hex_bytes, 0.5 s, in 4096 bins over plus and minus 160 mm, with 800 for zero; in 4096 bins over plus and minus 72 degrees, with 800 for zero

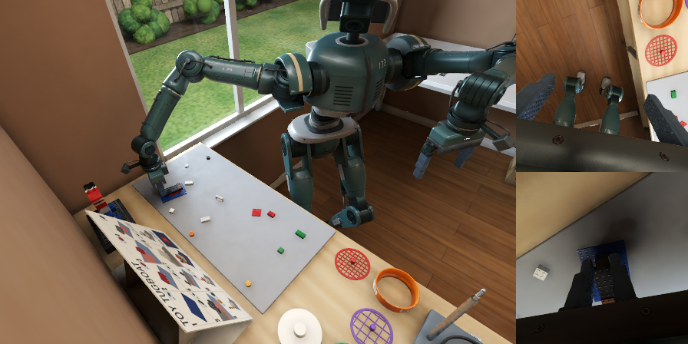R -392 753 722, 0 100 0, -48 0 88, 21. L 433 487 518, 0 100 0, -96 0 -28, 110. Base. Camera 797, -3 68 73, 100 4 0

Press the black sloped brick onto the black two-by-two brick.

7FA80775C804843800CFE800800800800800800000800800800
